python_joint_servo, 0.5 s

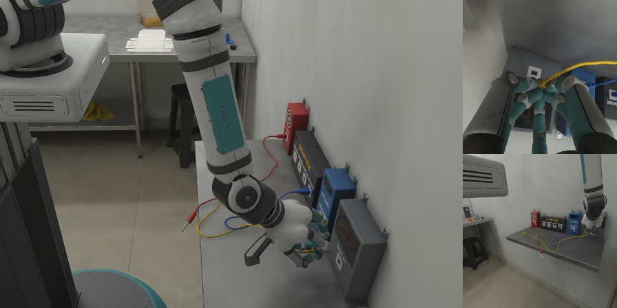R joints 34 59 104 -58 -35 -31, 643 -239 895, 72 11 -69, 31 83 46, 8, tips 0 -18 145, 17 2 144, 6 8 141, -6 7 141, -1 -4 136. Torso joints 825. Camera 398 -819 1511, 8 83 -55, 100 -6 4
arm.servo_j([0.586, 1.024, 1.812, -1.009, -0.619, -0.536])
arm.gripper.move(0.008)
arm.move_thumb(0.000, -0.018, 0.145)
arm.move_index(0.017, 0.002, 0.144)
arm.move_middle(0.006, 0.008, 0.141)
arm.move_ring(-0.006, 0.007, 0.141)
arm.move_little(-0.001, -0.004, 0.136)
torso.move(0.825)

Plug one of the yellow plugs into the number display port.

arm.servo_j([0.571, 1.025, 1.821, -0.876, -0.596, -0.601])
arm.gripper.move(0.000)
arm.move_thumb(0.000, -0.007, 0.139)
arm.move_index(0.005, -0.009, 0.140)
arm.move_middle(0.003, 0.004, 0.138)
arm.move_ring(-0.002, 0.003, 0.138)
arm.move_little(-0.005, -0.002, 0.138)
